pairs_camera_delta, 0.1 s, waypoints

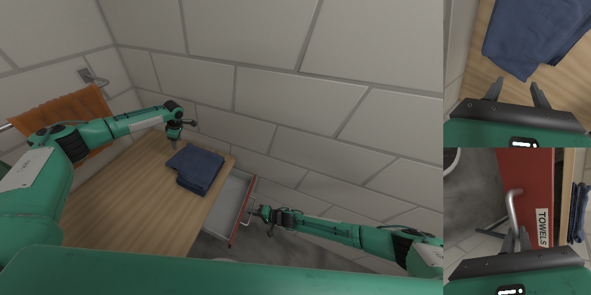R 156 354 826, -76 9 64, -48 -74 -47, 12. L -243 -24 810, -15 67 73, -10 72 -68, 60. Base. Camera 1554, 0 -68 -73

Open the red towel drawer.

R: position x=+13 y=+5 z=-7 rotation rx=-0.5 ry=+0.3 rz=-0.1 grip=-12 | L: position x=+0 y=+0 z=+0 rotation rx=+0.0 ry=+0.0 rz=+0.0 grip=+1 | base forward=+0 left=+0 turn_left=+0.0
